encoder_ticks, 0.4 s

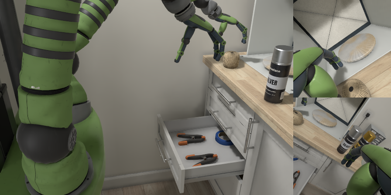R joints -72 26 -33 107 -39 41 65, 516 70 631, 0 0 -100, 100 0 0, 118, tips 15 -28 141, 23 110 144, 6 110 144. L joints 11 34 -3 75 2 22 -27, 808 421 554, 17 -1 -98, -98 7 -17, 118, tips 15 27 141, 23 -110 144, 6 -110 144. Torso joints 435. Camera 184 -782 958, 16 87 -47, 98 -19 -1
1224,2341,1673,3262,1609,2519,2783,118,15,-28,141,23,110,144,6,110,144,2171,2433,2008,2901,2066,2300,1743,118,15,27,141,23,-110,144,6,-110,144,435

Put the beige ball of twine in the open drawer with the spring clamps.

1224,2341,1673,3261,1609,2519,2783,118,15,-28,141,23,110,144,6,110,144,2181,2452,2015,2898,2069,2284,1736,114,15,23,143,23,-105,144,6,-105,144,435
